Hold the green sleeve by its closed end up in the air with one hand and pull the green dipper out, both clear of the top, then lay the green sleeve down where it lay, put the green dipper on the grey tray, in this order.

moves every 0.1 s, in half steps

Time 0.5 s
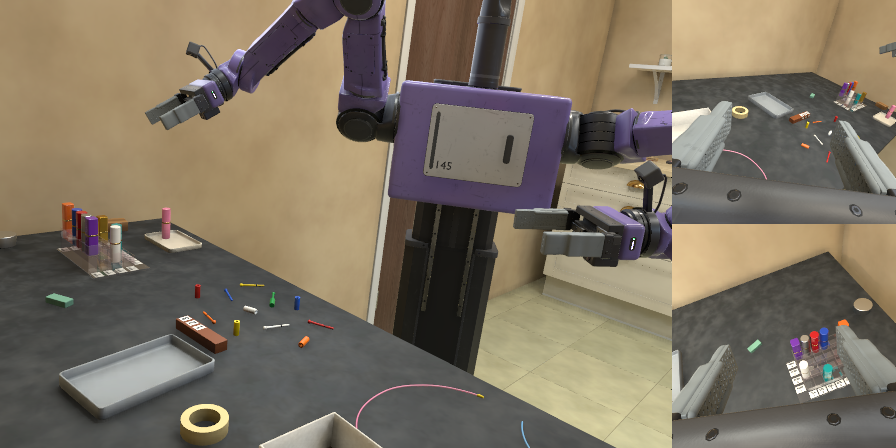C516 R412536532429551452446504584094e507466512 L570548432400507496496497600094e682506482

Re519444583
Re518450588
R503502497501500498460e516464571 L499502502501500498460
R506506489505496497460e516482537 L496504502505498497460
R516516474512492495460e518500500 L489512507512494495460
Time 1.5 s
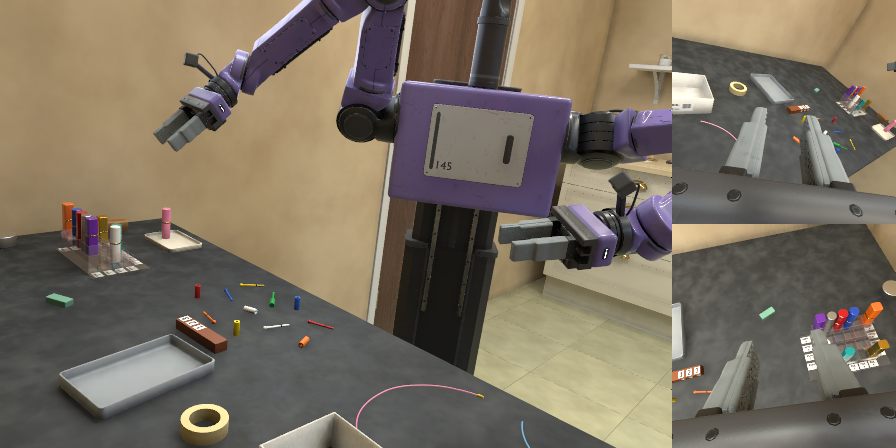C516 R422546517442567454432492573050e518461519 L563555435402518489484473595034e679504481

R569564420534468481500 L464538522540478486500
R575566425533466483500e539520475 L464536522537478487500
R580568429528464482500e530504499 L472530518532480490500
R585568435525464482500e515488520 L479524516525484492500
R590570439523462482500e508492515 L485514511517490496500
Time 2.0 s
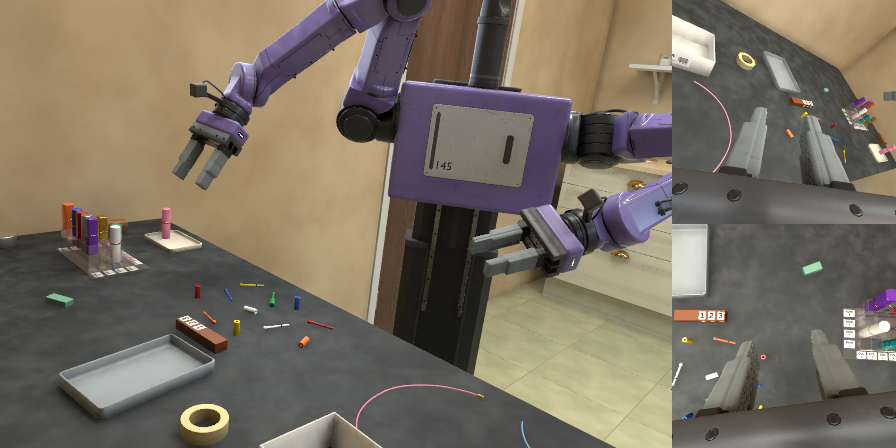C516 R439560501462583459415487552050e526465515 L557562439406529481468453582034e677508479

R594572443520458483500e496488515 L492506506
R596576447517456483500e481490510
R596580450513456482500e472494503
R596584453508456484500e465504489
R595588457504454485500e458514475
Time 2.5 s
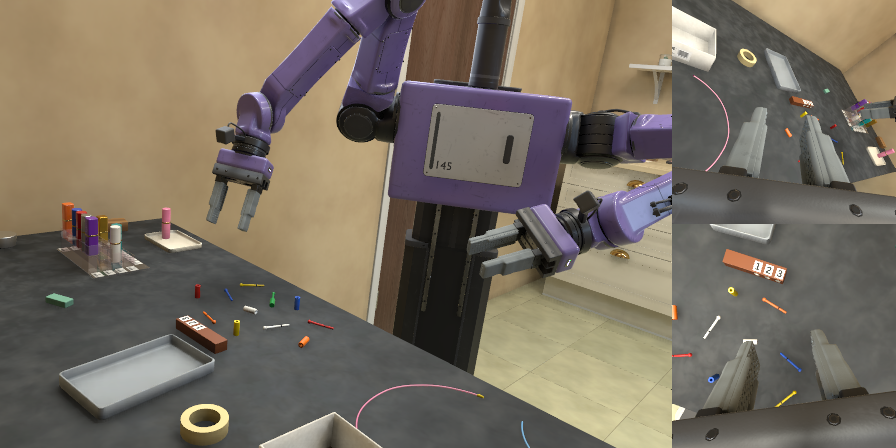C516 R459577491485591461403493522050e523464515 L556562439407530480467451581034e677509478

R593592463500454487500e450522463
R591598472496458489500
R583598481494466492500
R572592492494474495500e470560436
R551574501495484496500e490562440
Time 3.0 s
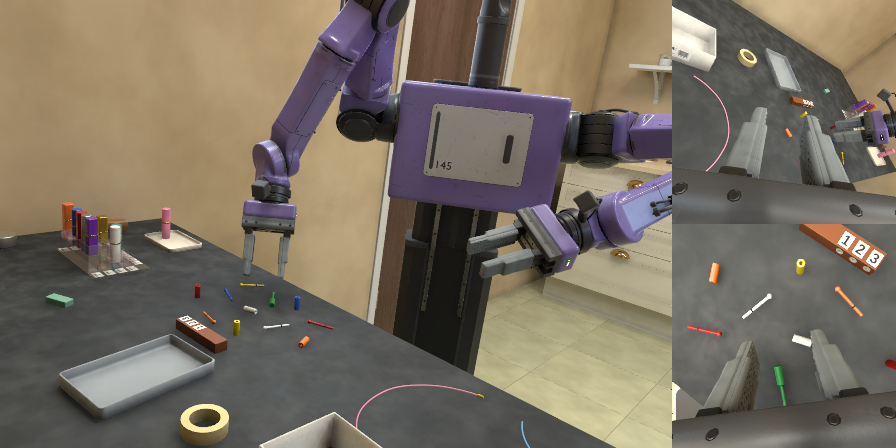C516 R477598486502591458400499495050e515471505 L556562439407530480467451581034e678509478

R533552507e499550455
R518530507
R507514504
hold
hold
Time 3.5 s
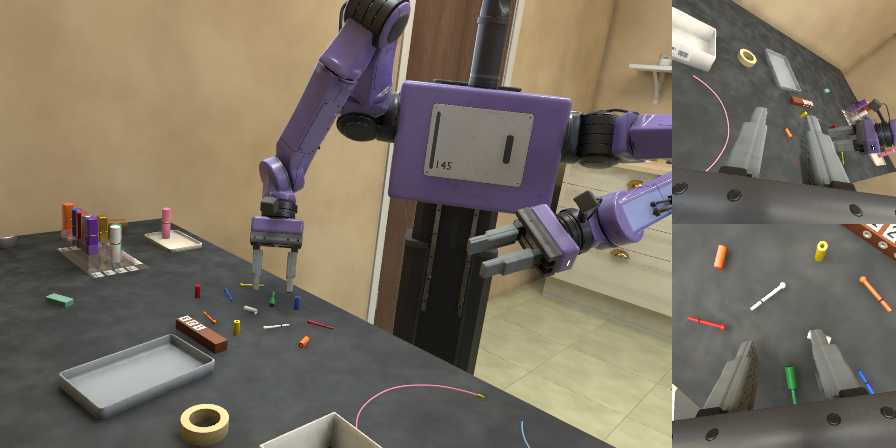C516 R480603487503590457400500493050e514478499 L556562439407530480467451581034e677509478

hold
R496500505499500502473
R491504511
R487512518500502500500
R488522524
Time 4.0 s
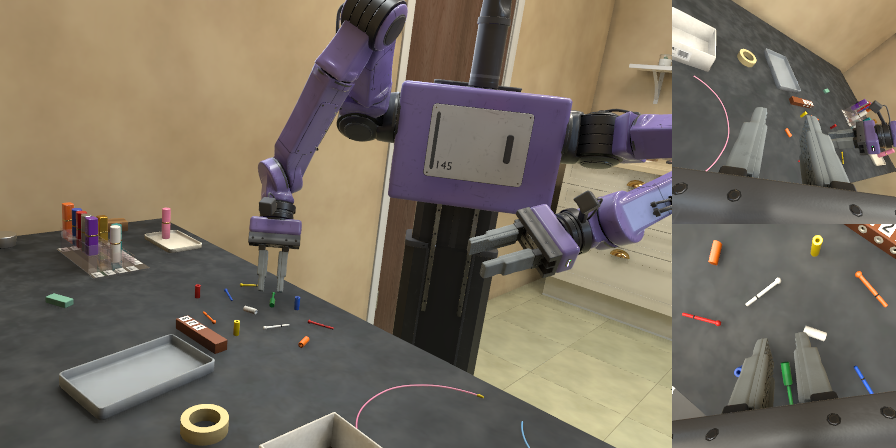C516 R479604489503590457400500493023e513479498 L556562439407530480467451581034e677509478

R496528523
R506532518500502500500
R512530510
R512528505
R509520502
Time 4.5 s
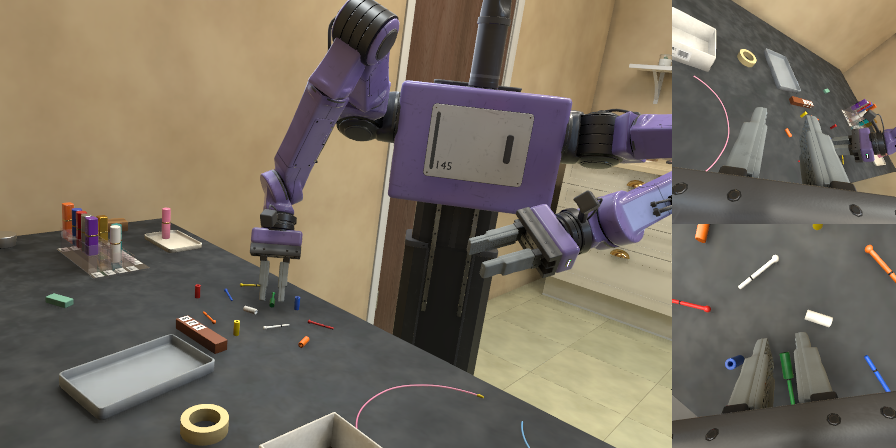C516 R480610492502590457400500494023e510486494 L556562439407530480467451581034e677509478

R503514500
hold
hold
hold
R500500500500500500477
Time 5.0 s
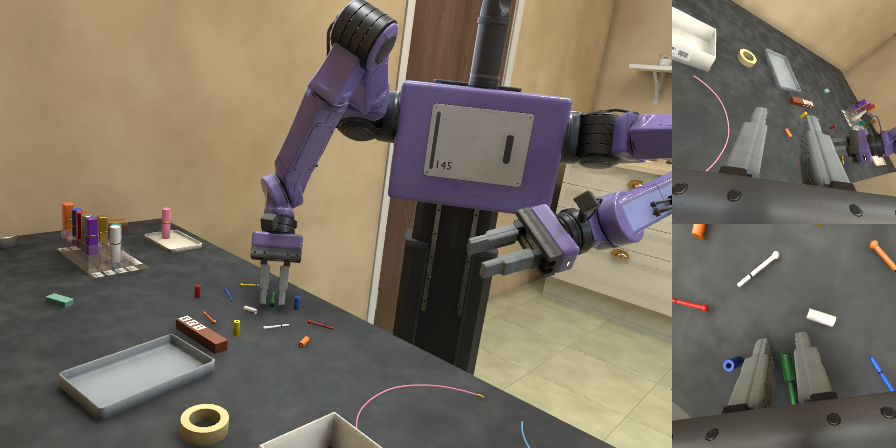C516 R480612492502590457400500494021e510487493 L556562439407530480467451581034e677509478

hold
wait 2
R500498500
R500492500 L496502502503496500500
R498482499 L491506505507494498500
R496470492 L484512513513490497500
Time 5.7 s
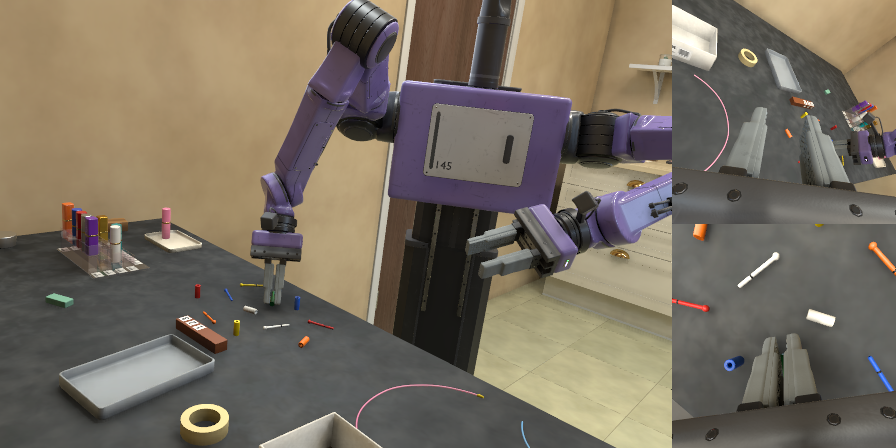C516 R480611492502590457400500494009e510486493 L555563439407531479466450579034e678512478

R493460484500502500500 L480518517518488497500
R503452471501506496500 L478526521525482495500
R520446457502510488500 L475528518531474494500
R546446442504518480500 L469530518534468497500
R568452431505524473500e516434562 L464528522534466500500
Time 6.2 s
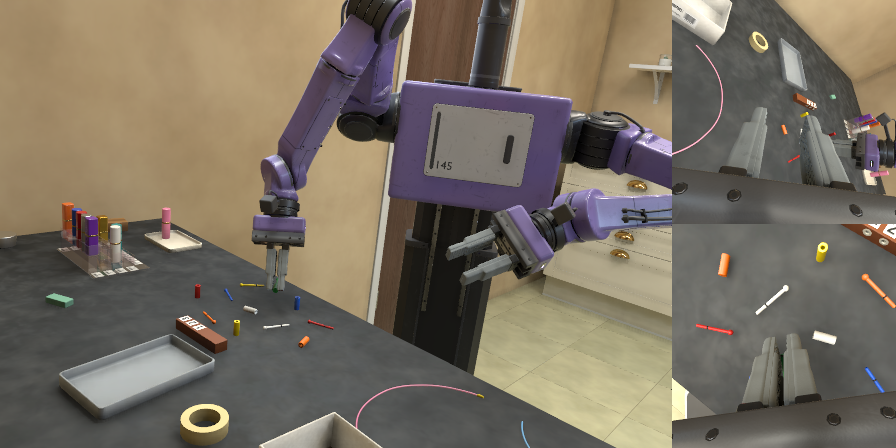C516 R483601485505590457400505500009e516475501 L550568444411538473454438563034e679538479

R582462420506528468500e494442560 L462530523533466501500
R584468408507530464500e479458547 L461528528533466501500
R580474397507532464500e481476529 L460528529532464503500
R578476393509532464500e488492511 L460526529532464503500
R580476392509532464500e501502498 L460526529530464507500
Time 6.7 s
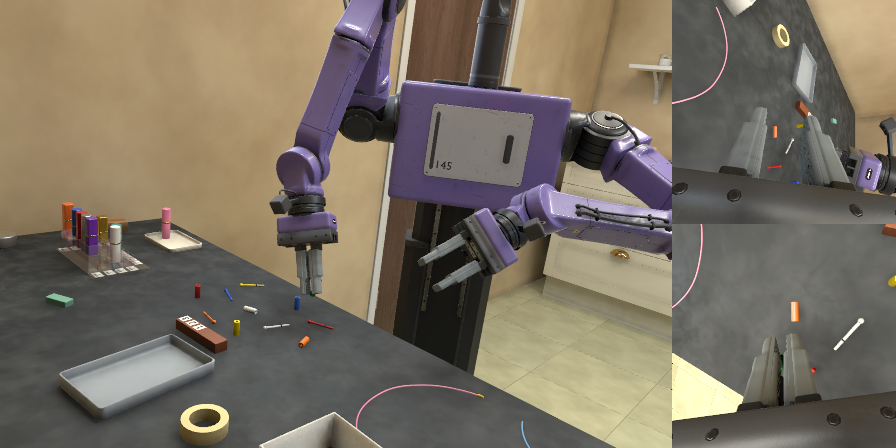C516 R500594466518590460407528523009e514467510 L541574449419545462443425533034e669554479

R580476392512532463500 L462524531529464509500
R576478399513532466500 L464524530526466509500
R570480410513528469500 L469520528522468508500
R555484431509522476500 L475516521518474507500
R538488451507516482500e512512486 L482510516512482505500
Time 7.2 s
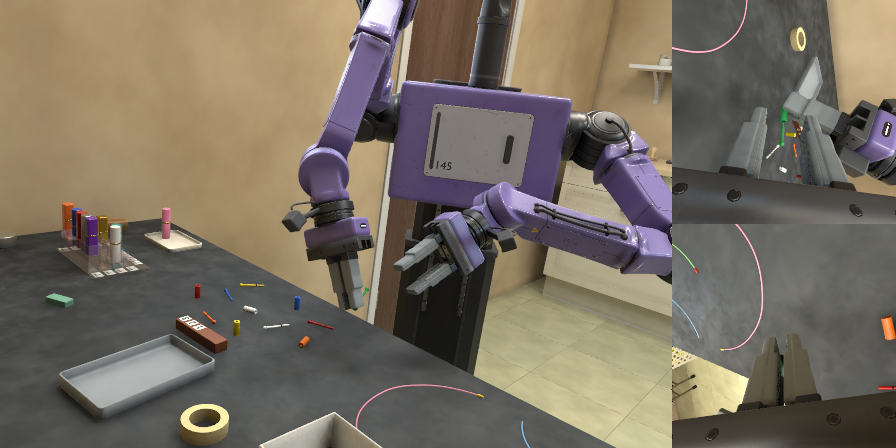C516 R516590446530588463422545544009e521471506 L534579455427548452443418504034e657565481

R520494473e498506493 L490506509509490502500
R509496486e493502496
hold
hold
R502500501
L500500500500500500488
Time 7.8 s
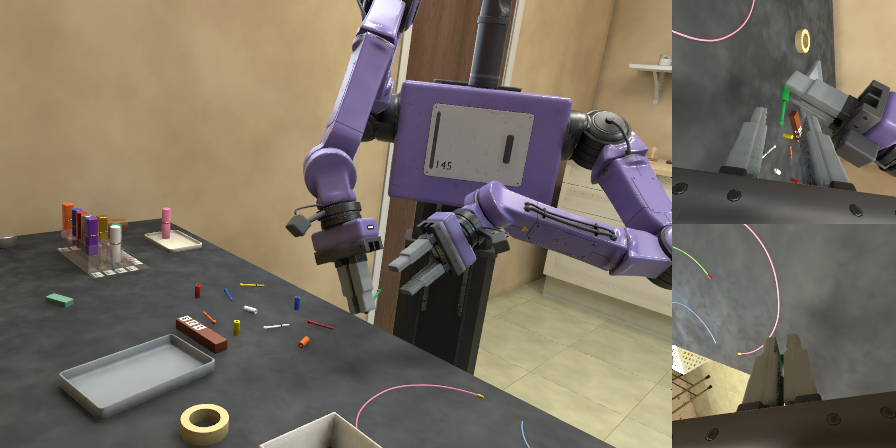C516 R519589442533587464426548548009e521471505 L533580456428549450444417498034e655566481

L494502498
L489508494
L477514486499502502500
L468522482
L464524478
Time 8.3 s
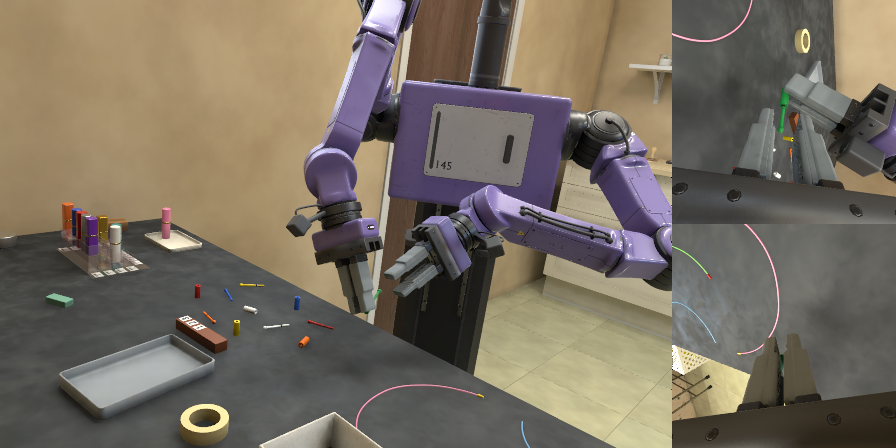C516 R519589442533587463426548548009e521471505 L529582454428549451445417499022e652567481

L468522479
L476516485
L485510490
L491506495
L497502497
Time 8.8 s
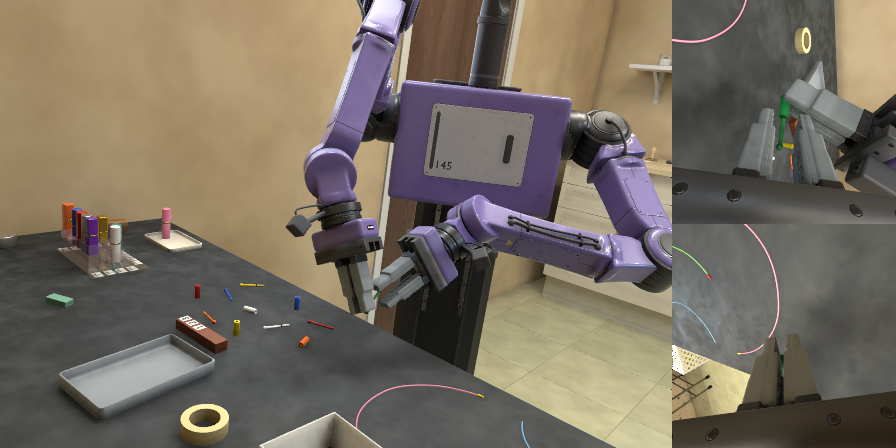C516 R519589442533587464426548548009e521471505 L524585451428549451445417499022e648568481

hold
L500500500500500500478
hold
hold
hold
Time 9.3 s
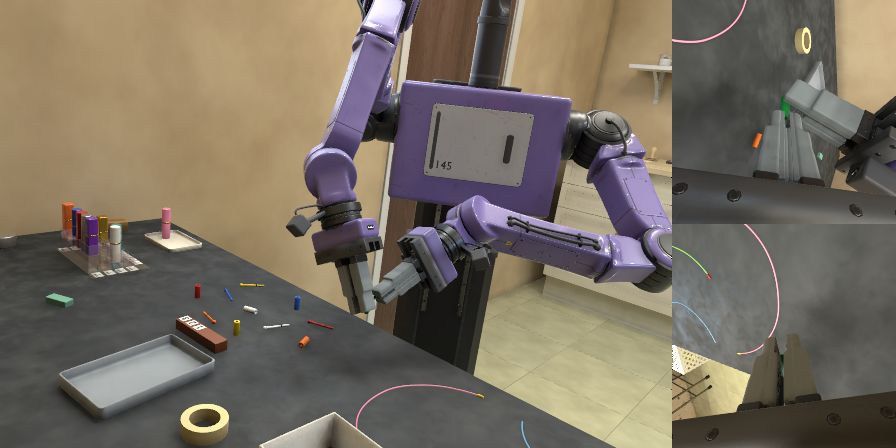C516 R519589442533587463426548548009e521471505 L524586451428549451445417499003e647568481

hold
L502498501
L502498504
L505496509
L507496514
R498500499500502500500 L509494520
L511492525
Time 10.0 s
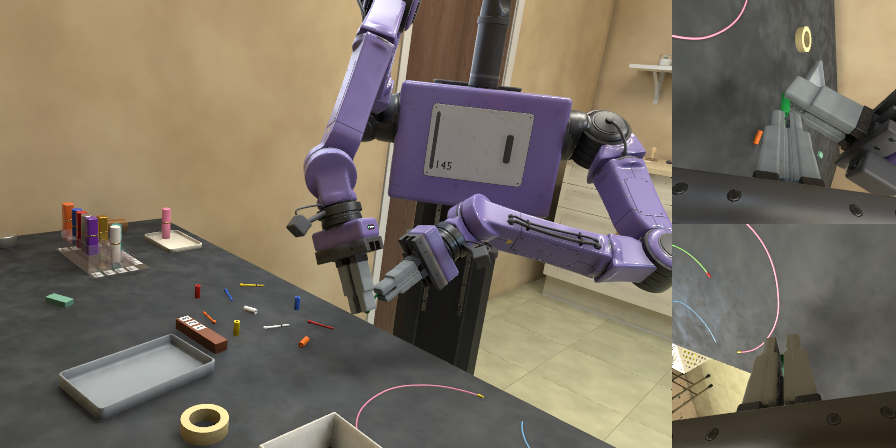C516 R519589443533587464427548548009e521471505 L525585453428549451445417499003e648568481

L513490529
L514492527
R500500500 L512492523
L510494519
hold
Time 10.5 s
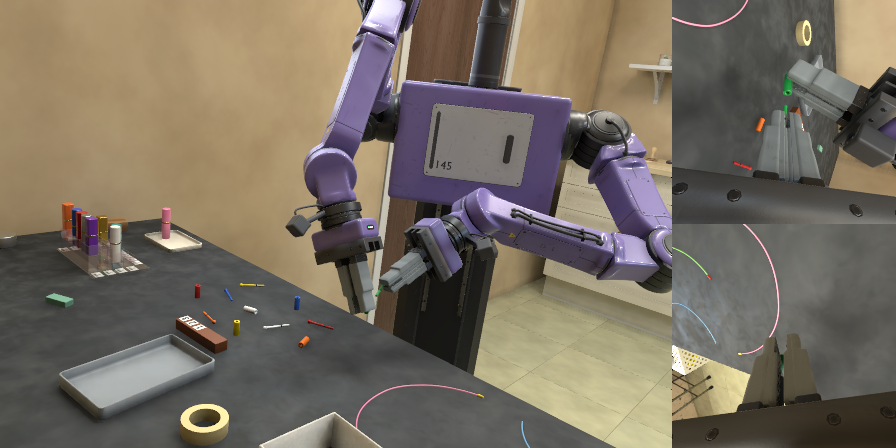C516 R519589442533587464427548549009e521471505 L528583458428549451445417499003e651569482

hold
hold
R492502509497496503500
R485504521496494507500
R468508541494488513500
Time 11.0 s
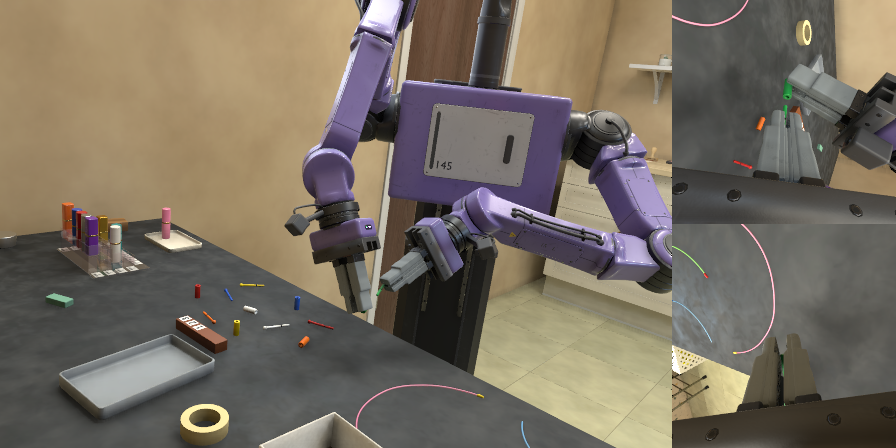C516 R517589444531587463425547546009e520471506 L528583458428549451445417499003e651569482

R453510563492482519500 L499498502
R438514584488476527500
R429518597487470531500
R425520606487468534500
R423522608489468535500
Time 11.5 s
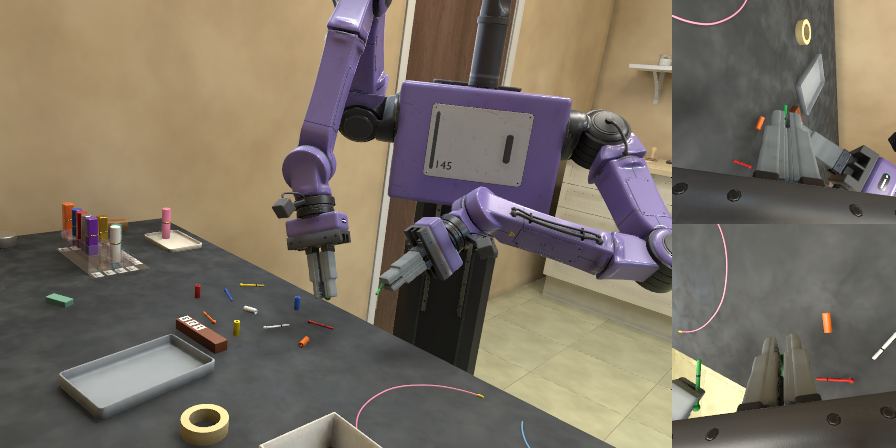C516 R503592462521589460410533526009e509466512 L528583458428549451445417499003e651569482

R423522608491468536500
R420522605492468538500
R414526595492468538500
R411534582493468536500
R421546570496472530500
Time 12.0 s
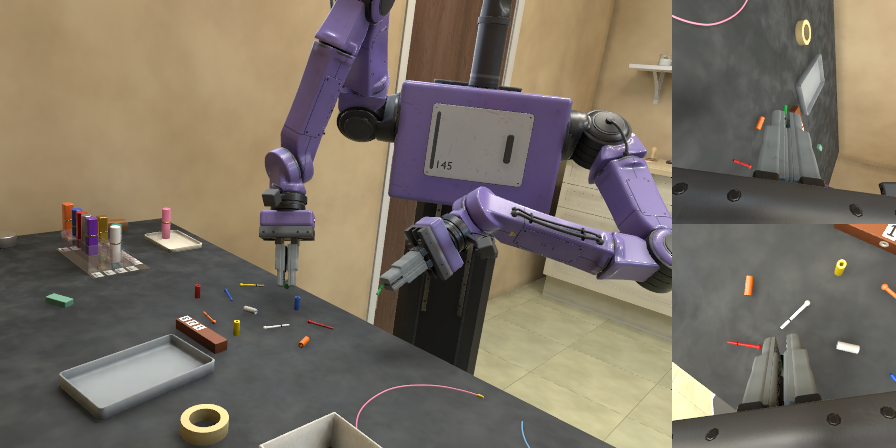C516 R485598483507590457400510503009e509468509 L528583458428548451445417499003e651569482

R442554561498478524500e491570433
R470556548499488517500e506578430
R493554536e522580433
R506544524499498504500e522570448 L503500500
R508536515e518554463
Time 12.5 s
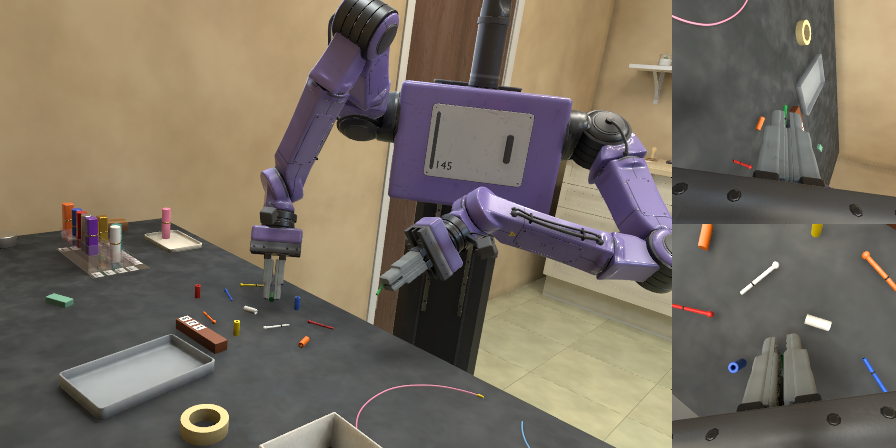C516 R480609491502590456400500495009e510484495 L528583458428549451445417499003e651569482

R505524507e516538474
R503514503e517528483
R500506500
hold
hold
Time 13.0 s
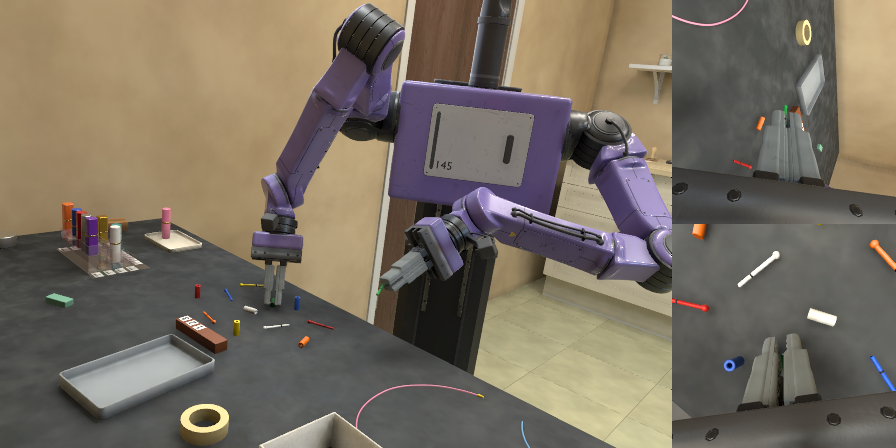C516 R481612492502590456400500495009e513489492 L528583458428549451445417499003e651569482

hold
R500500500500500500512
hold
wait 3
R500492500
R498484499
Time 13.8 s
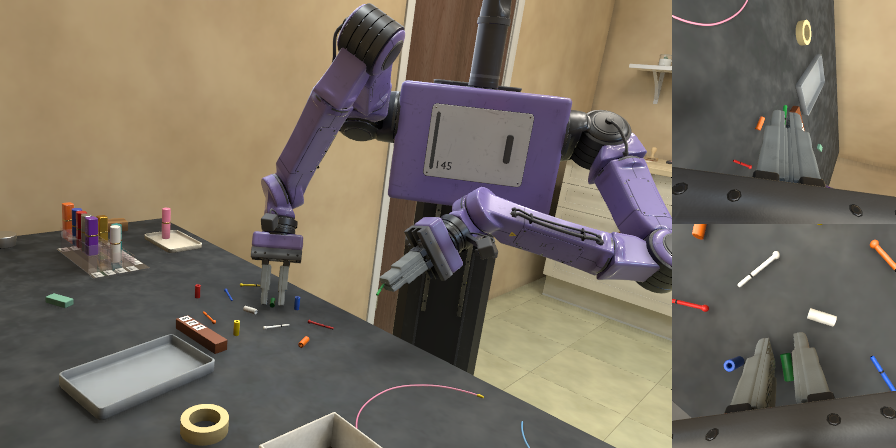C516 R481612492502590456400500495021e513489492 L528583458428549451445417499003e651569482

R494470495
R492462488500502497514
R500452474498508490500
R514448462497514482500
R534448453498520475500
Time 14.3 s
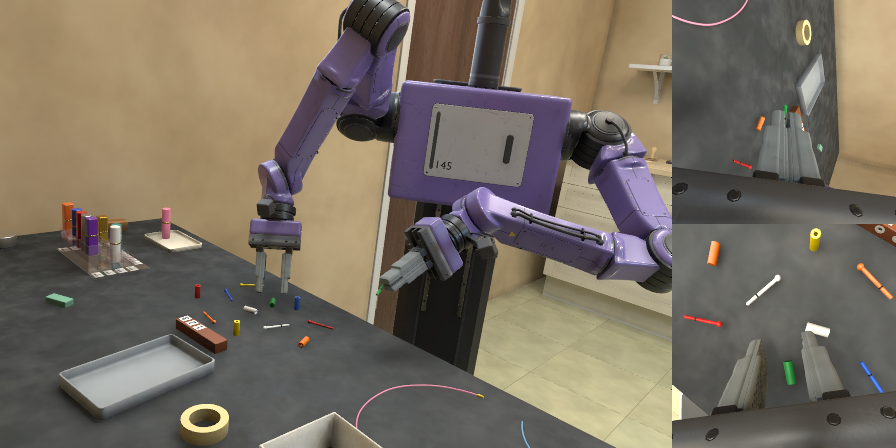C516 R480603488505589455400505499035e515480497 L528583458428549451445417499003e651569482

R553450448498524467500
R568452447498526462500
R573454449499528460500
R574454452499528460500
R575454453500528459500
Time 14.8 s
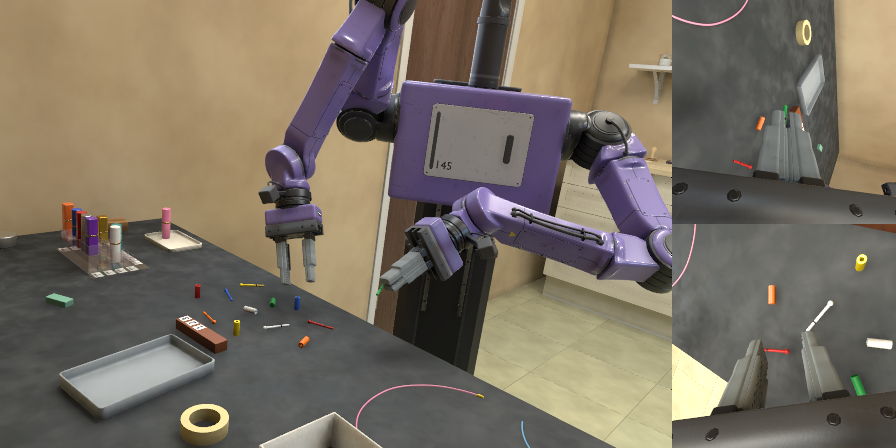C516 R494593478519586453406530518035e519470507 L528583458428549451445417499003e651569482

R574456452500528459500
R572458451503526459500
R569460445506526458500
R564460442506526458500
R561462442508524460500
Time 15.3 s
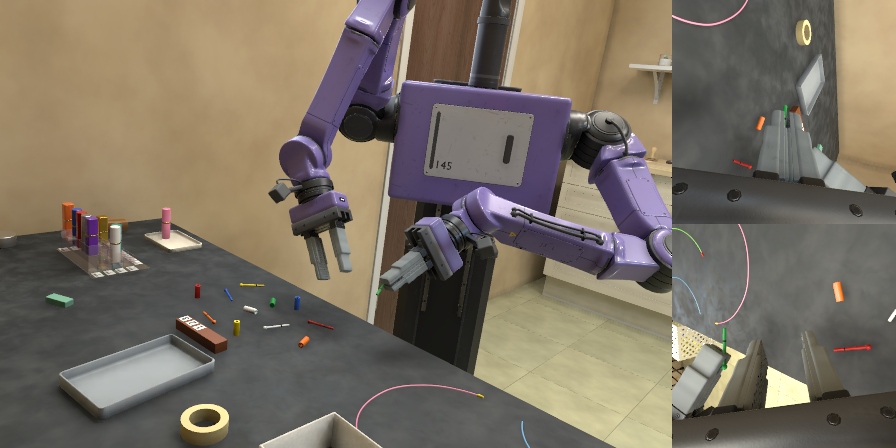C516 R509584467534580450425555537035e520464514 L528583458428549451445417499003e651569482

R556464445506522461500
R546470455506518468500
R534478466504514477500
R521488481503508487500
R509494492
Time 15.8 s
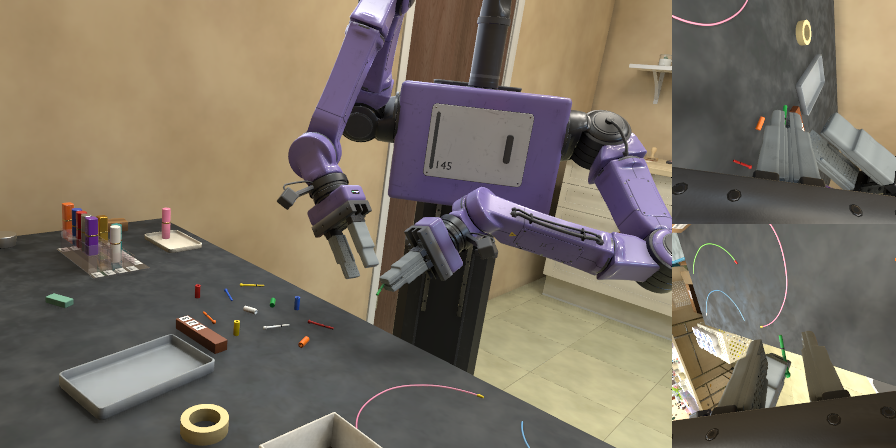C516 R518579458544574449443567548035e520463515 L528583458428549451445417499003e651569482

hold
hold
hold
R503506497498498499483
R509512492
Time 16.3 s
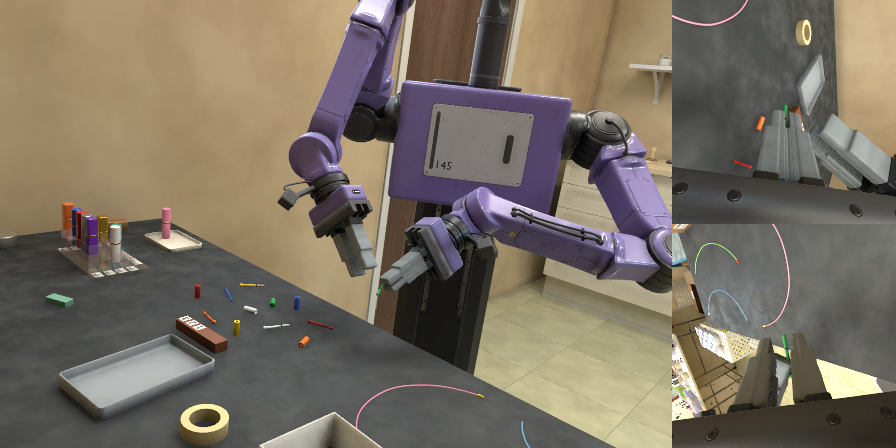C516 R519579458544573449444567548018e520463515 L528583458428549451445417499003e651569482

R516520484497496500500
R518526478497496503500
R521530478497496503500
R518526481
R514520486
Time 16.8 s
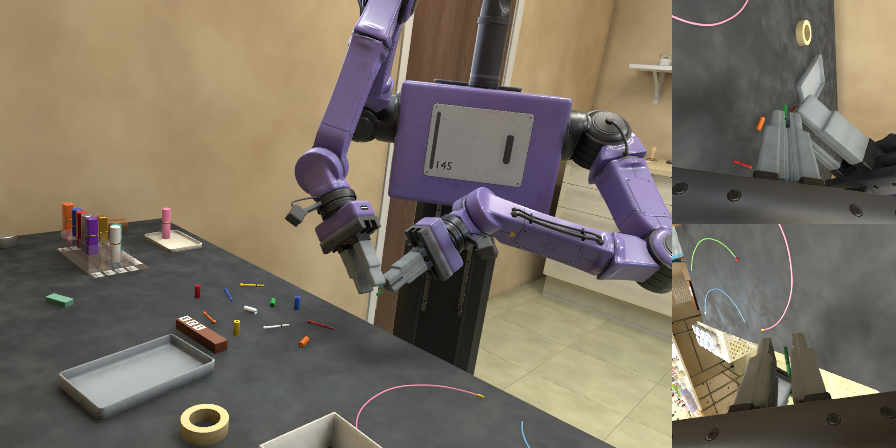C516 R523584453545573449442567546018e520467510 L528583458428549451445417499003e651569482

R508512491
R502506494
hold
hold
R500500500500500500482
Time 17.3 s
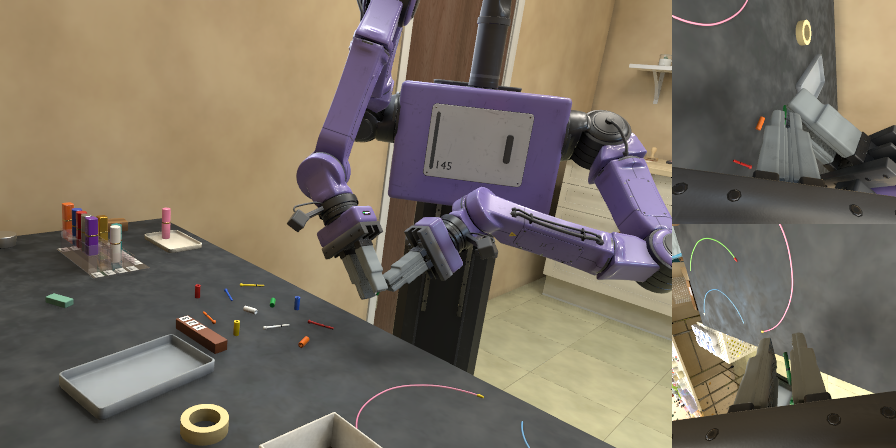C516 R523585452545573449442568545018e521469508 L528583458428549451445417499003e651569482

hold
hold
hold
L500500500500500500517
hold
hold
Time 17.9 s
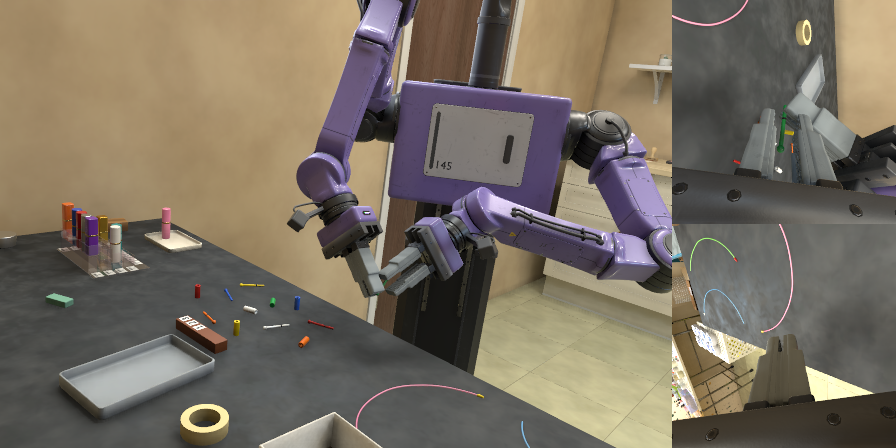C516 R523585452545573449442568545002e521469508 L528583458428549451445417499020e651569482

hold
L500498503
R497502497 L505496507
R489502491499500502500 L510494513
R470506480499500507500 L522494521
R449506471498500514500 L534498531500502500540
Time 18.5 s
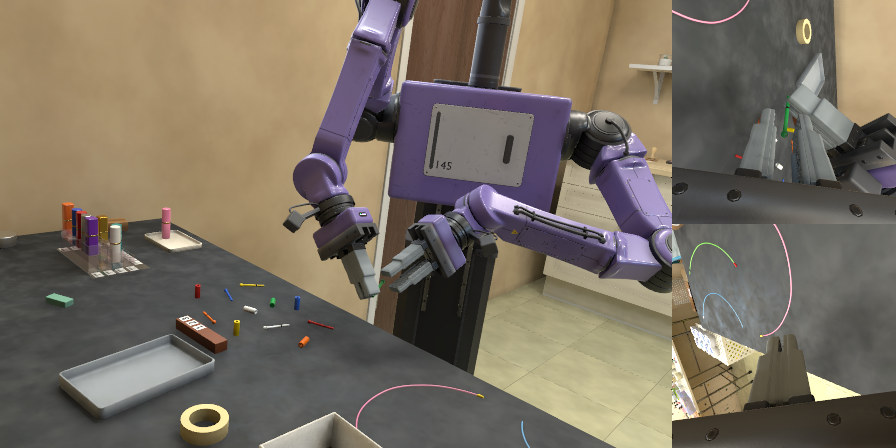C516 R521586450543574448441567545002e520469507 L530582461428549451445417499020e652568482

R419508463501500524500e490512487 L550516534500502500540
R394508461500500531500e471508491 L561536536500500500540
R374506460499502538500e469510490 L565554528500500500540
R364506463501502543500e479514485 L562560523500500500534
R359506463503502544500 L548554514
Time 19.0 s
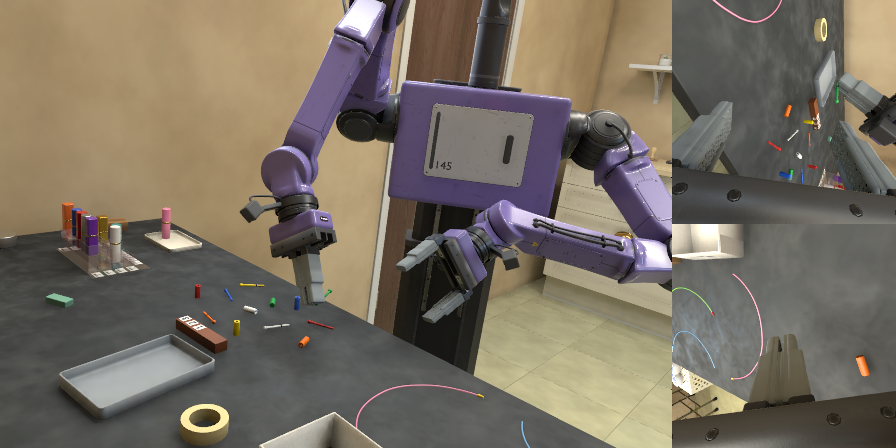C516 R497588442525582448426550545002e515472505 L542591467427548451445417499094e665570489

R360504462504500545500 L534540510
R360504462504500545500 L517522504
R360504462504500545500
R359504463507500545500
R362504463508500543500
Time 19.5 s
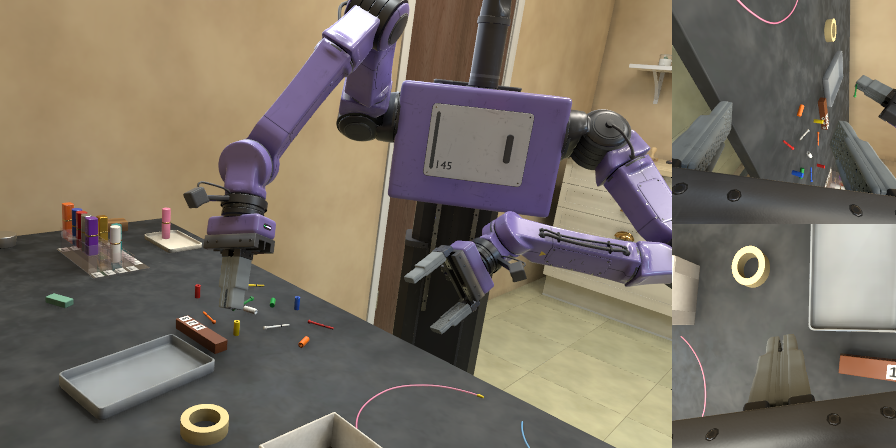C516 R467589433498587451414523546002e514479498 L546595468427549451445417499094e670571492

R369510464508500540500
R383516465508500538500
R406530472506500531500
R433538478503500521500
R462538486503500513500
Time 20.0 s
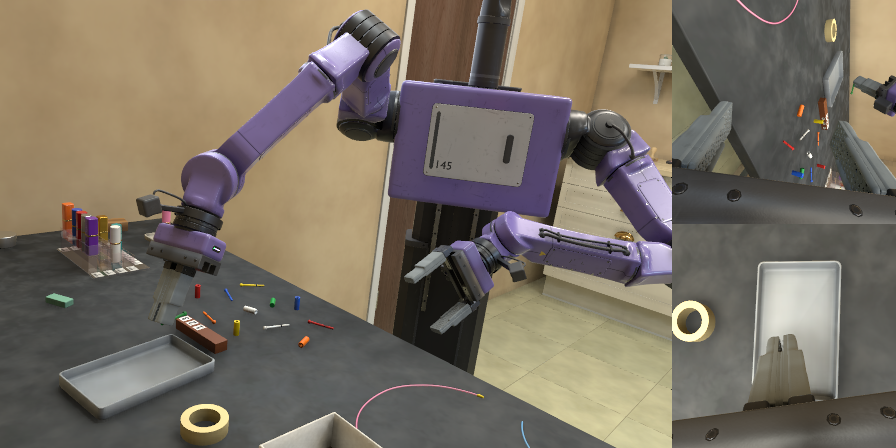C516 R446594427478587455411501546002e511492490 L546595468428549451445417499094e670571492

R482530490501500506500
R497518495
hold
hold
hold
R498510499
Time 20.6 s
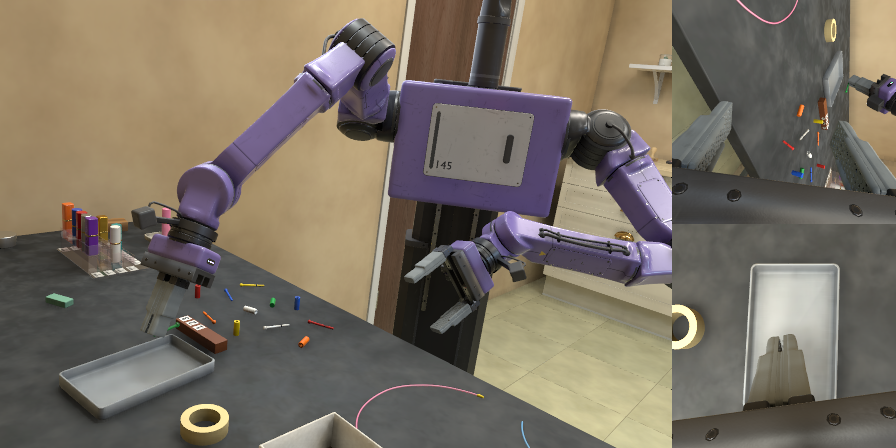C516 R445597426477587456411500546002e509496489 L546595468427549451445417499094e670571492

R498520496499500502500
R494538492496500502500
R492550488495500503500
R492554488495500503500
R495548491 L500500500
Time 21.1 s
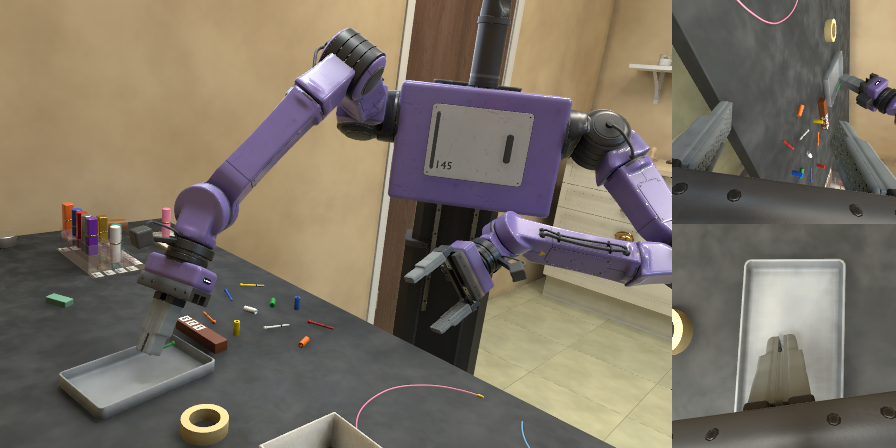C516 R444605424476585454411500546002e505501487 L546595468427549451445417499094e670571492

R498534496
R500522497
hold
R500504500
hold
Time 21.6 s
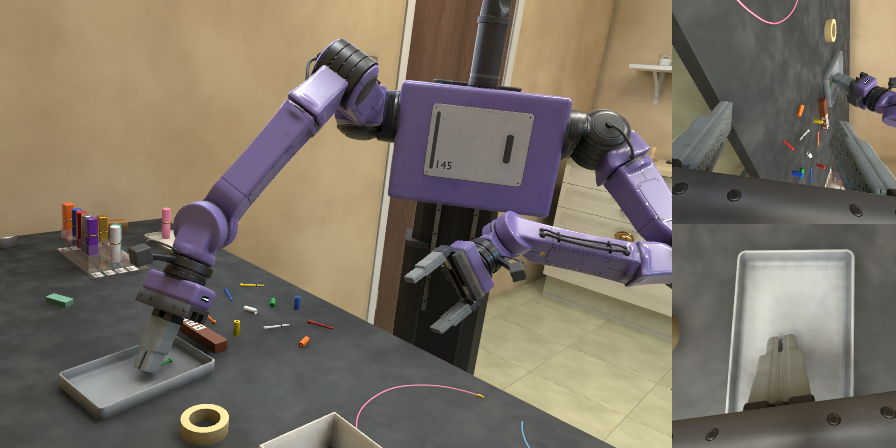C516 R444610423475585453411500546002e503504487 L546595468427549451445417499094e670571492

hold
hold
R500500500500500500518
hold
hold
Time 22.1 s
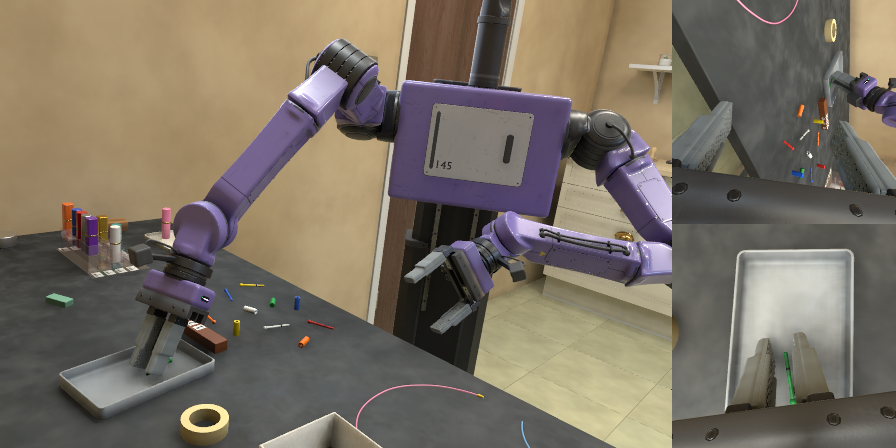C516 R444610423475585453411500546020e503504487 L546595468427549451445417499094e670571492

hold
R500498500
R502490501
R503480503
R505460507
R508440512500500500540e513448516
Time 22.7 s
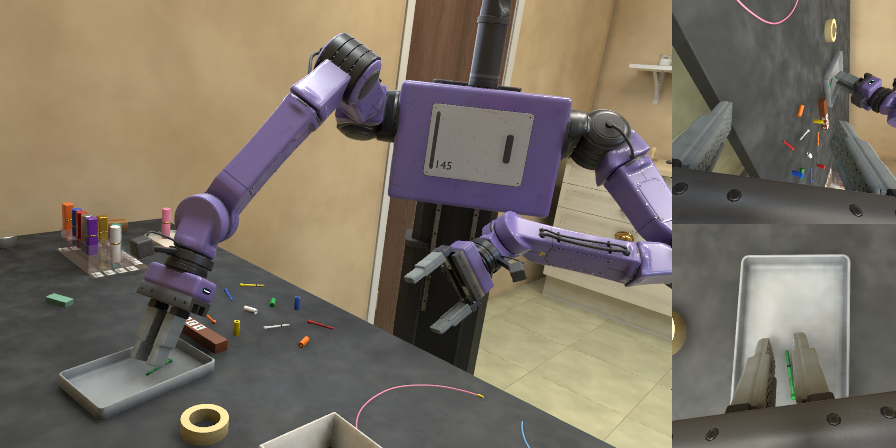C516 R444606424475585453411500546021e504502487 L546595468427549451445417499094e670571492

R512416523500500500540e524428525
R517400533500500500540e534416534
R521396541500500500533e545416537
R524404543e548424540
R519426537e538444532
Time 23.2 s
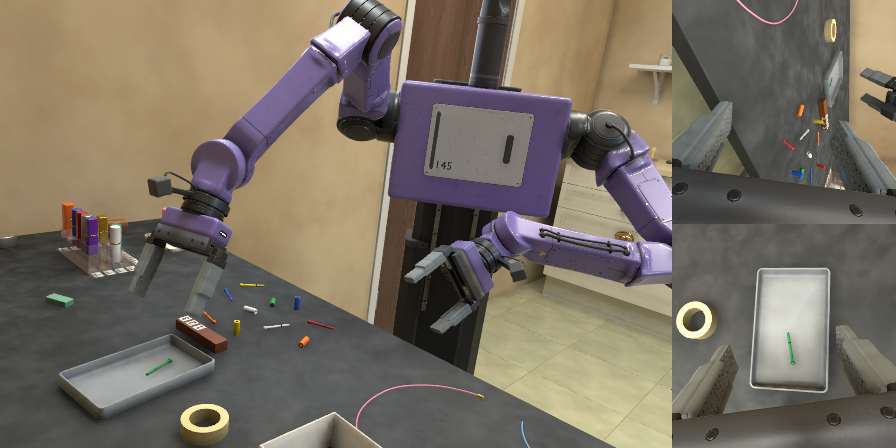C516 R448586431475584452411500546094e511485494 L546595468427549451445417499094e670571492

R512450526e528464523
R506474515e517482511
hold
hold
hold
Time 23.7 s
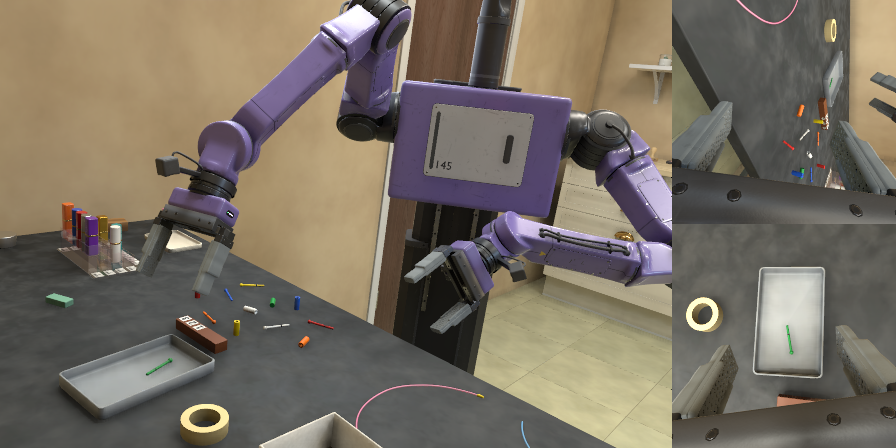C516 R449581434475585453411500546094e515480497 L546595468427549451445417499094e670571492

hold
hold
hold
hold
hold
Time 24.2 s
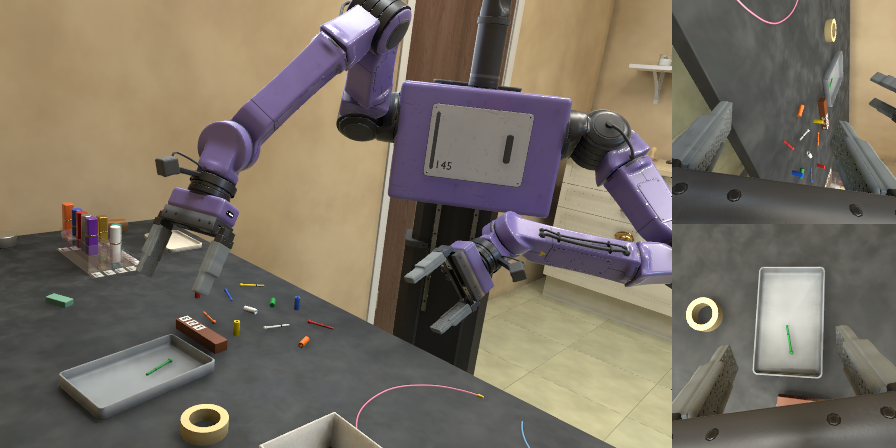C516 R449581434475585453411500546094e515480497 L546595468427549451445417499094e670571492

done
